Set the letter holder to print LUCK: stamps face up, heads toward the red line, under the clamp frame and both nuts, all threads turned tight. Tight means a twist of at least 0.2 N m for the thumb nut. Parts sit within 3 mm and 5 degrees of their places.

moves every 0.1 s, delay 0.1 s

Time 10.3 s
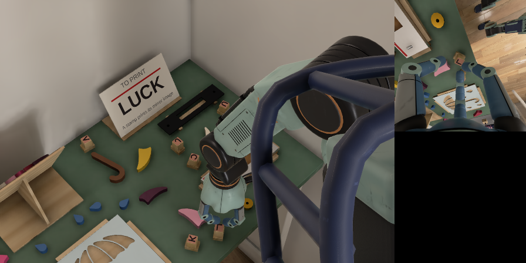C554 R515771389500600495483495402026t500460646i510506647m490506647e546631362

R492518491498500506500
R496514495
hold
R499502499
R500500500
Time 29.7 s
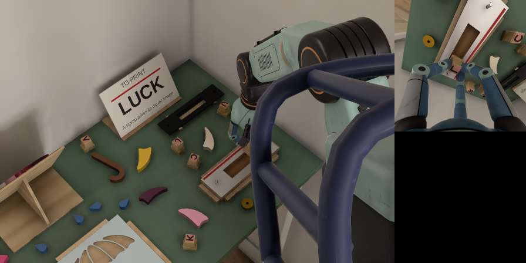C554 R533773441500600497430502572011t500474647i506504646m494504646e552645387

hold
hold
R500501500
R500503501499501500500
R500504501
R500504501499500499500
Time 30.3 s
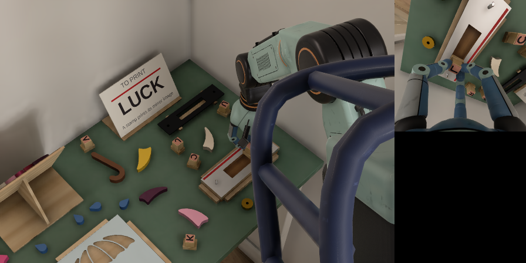C554 R533774441500600496430503571011t500474647i506504646m494504646e552647388

R500505500
R500505500
R500505501
R501504501
R501504501
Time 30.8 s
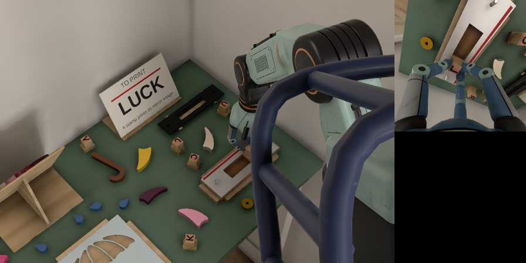C554 R533777441501600495430504571011t500474647i506504646m494504646e551649390

R501505501
hold
R500502500
hold
hold
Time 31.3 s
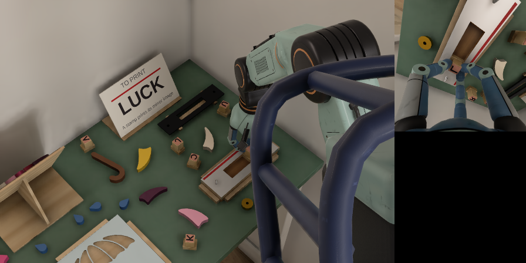C554 R533779442501600495430504571011t500474647i506504646m494504646e551650391

hold
R501500500t500485499i506503500m494503500
Rt500487499i507504500m493504500
Rt500488498
Rt500489499i504503501m496503501
Rt500496501i499500501m501500501
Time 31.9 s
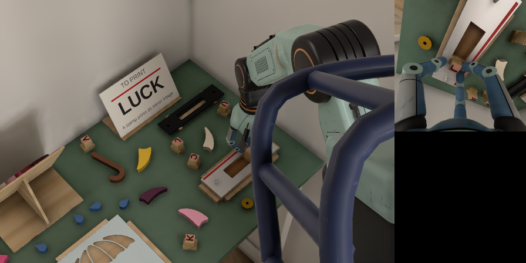C554 R533779442501600495430504571027t500461646i511507645m489507646e551650391

Rt500500501i498499501m502499501
Rt500504501
Ri498499500m502499500
Ri499499500
hold
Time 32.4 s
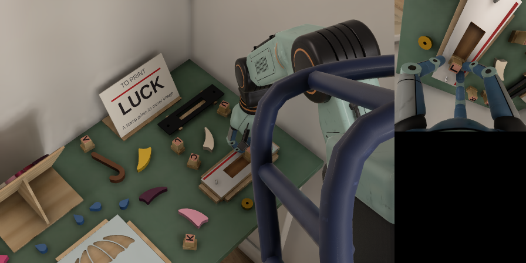C554 R533779442501600495430504571027t500460647i510506647m490506647e551650391

hold
R500489500
R499478502
R495468511500498500500
R490466523502496501500
R485477538508493502500
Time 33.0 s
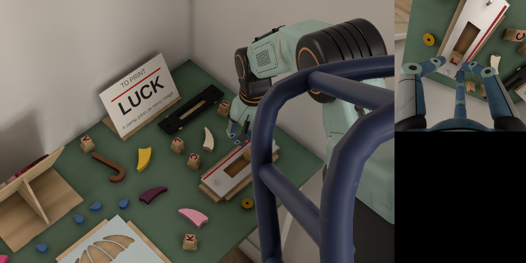C554 R532770443501600495429504571026t500460647i510506647m490506647e552646388

R480491548514491503500
R478499552518490504500
R478502552518490505500
R481510546507492501500
R485520536494494497500
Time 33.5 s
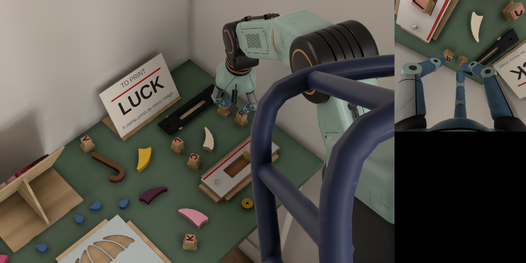C554 R521765471493598519419484556026t500460647i510506647m490506647e549655395

R490523522487496495500
R496519509486498495500
R499510501491500497500
hold
R500500500500500500500
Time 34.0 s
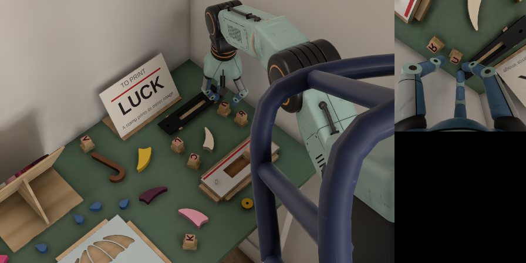C554 R518774478500600500416500553026t500460647i510506647m490506647e546673405

hold
R500502500
R500509500
R500517500
R500519501
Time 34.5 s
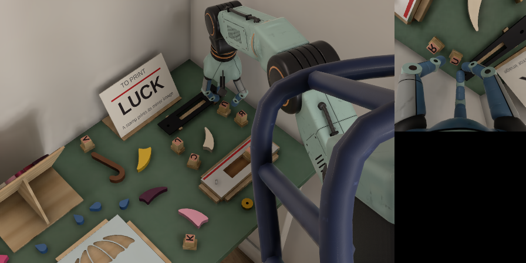C554 R518775478500600500416500553026t500460647i510506647m490506647e546674405

R500517501
R500510500
hold
hold
hold
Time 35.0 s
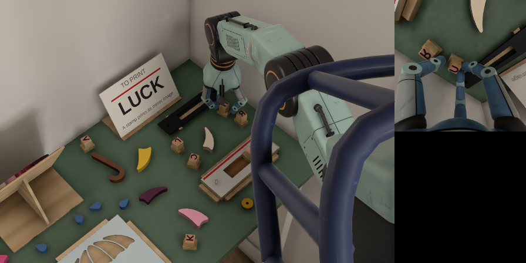C554 R518782478500600500416500553026t500460647i510506647m490506647e545678407

Rt500515500i495497499m505497499
hold
Rm504497499
Rt500506500
Rt500509498i496497497m503497497
Rt500512497i494495496m505495496
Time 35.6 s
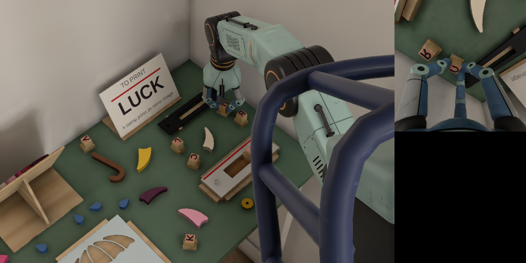C554 R518782478500600500416500553014t500472648i507505647m493505647e545678406

Rt500514496i493494495m506494495
Rt500515495i492492494m508492494
Rt500515494i491490493m509490493
Rt500516492i490488492m510488492
hold
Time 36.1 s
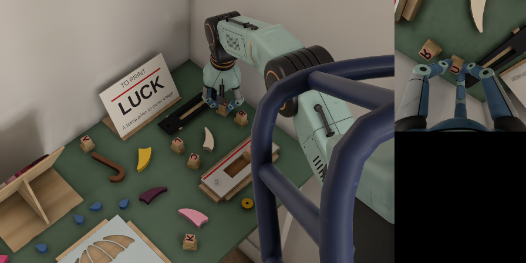C554 R518782478500600500416500553012t500475648i506505646m493505646e545678406

hold
R500490500
R500478500
R501464498500503500500
R502456495500509500500
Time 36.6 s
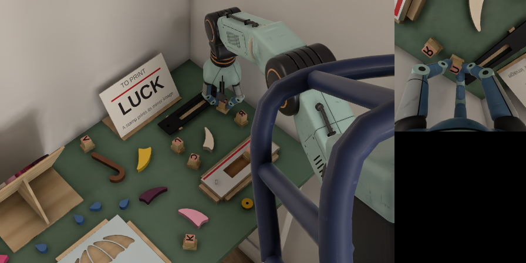C554 R518778479500600500416500553012t500474647i506505646m494505646e546676406

R504461489503522502500
R506474483506534504500
R507487479510541508500
R507496478514544512500
R507500477515545516500
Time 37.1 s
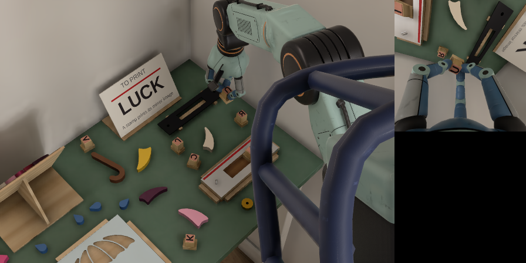C554 R520761472496599510449489585012t500474647i506505646m494505646e549655395

R507500477514543518500
R508500477510543519500
R507501477505542520500
R507501478499541519500
R507500479494541518500
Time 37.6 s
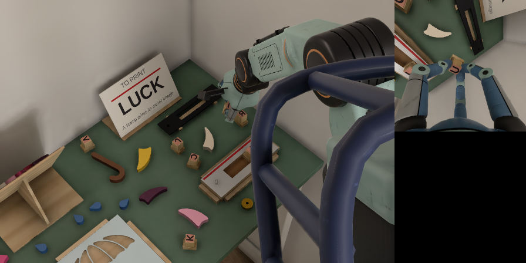C554 R524761461486591540533467588012t500474647i506505646m494505646e553640381

R507500480491541517500
R507501480489541516500
R506500480487541514500
R506500480483543511500
R506500480481543508500
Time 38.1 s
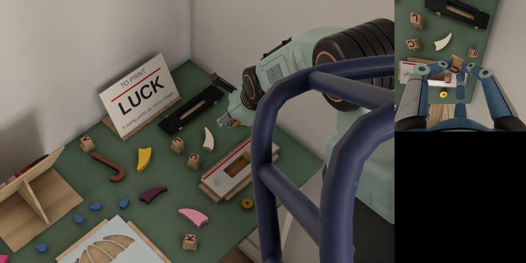C554 R527761449488593535592497540012t500474647i506505646m494505646e555635375

R506499481480543506500
R506499481481544504500
R506501481483544502500
R506507483488539501500
R505514486492534500500
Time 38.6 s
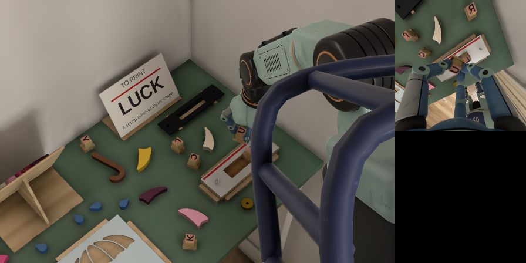C554 R531761438496600509591507459012t500474647i506505646m494505646e555635376

R503522490496522500500
R501528495499511500500
R500525498500504500500
R500518500
R500509500
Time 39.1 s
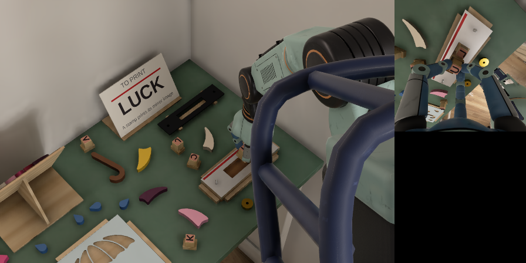C554 R532772433498600503570503429012t500474647i506505646m494505646e553640381

R500503500
hold
hold
hold
R500500501499500499500
R500501501498500499500
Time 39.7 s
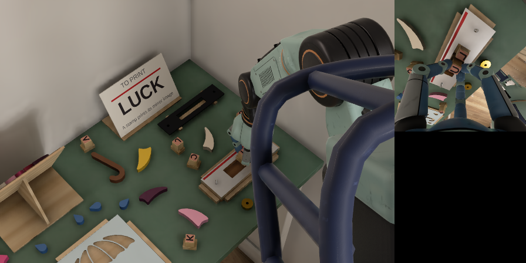C554 R532775433498600503570503429012t500474647i506505646m494505646e552642383

R500502501498500499500
R501502501498500499500
R500503501
R500505501
R501506500
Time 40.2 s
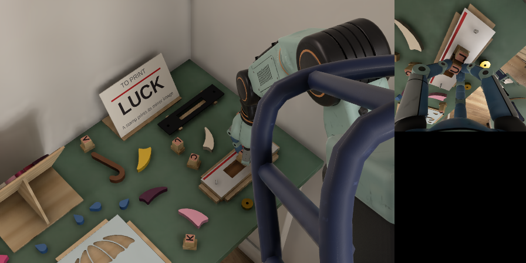C554 R533776433500600499570500429012t500474647i506505646m494505646e551643384

R501505501
R501504501
R501504501
R501503500
hold
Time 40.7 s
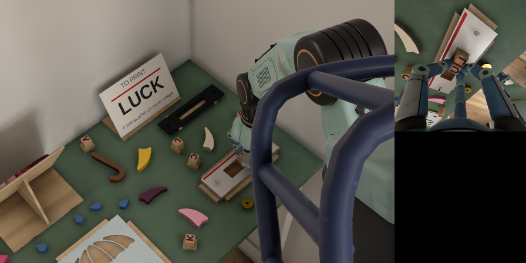C554 R533779434500600499571500429012t500474647i506505646m493504646e551645386

hold
Rt500487500i504502500m496502500
Rt500485500i507504500m493504500
Rt500486499
Rt500488499m496503500
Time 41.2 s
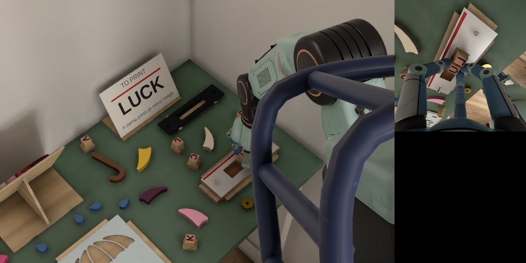C554 R533779434500600499570500429020t500466647i508505645m491505645e551645386

Rt500497500i500500501m500500501
Rt500502501i498498501m502499501
Rm502498501
Rt500503500
Rm501499500
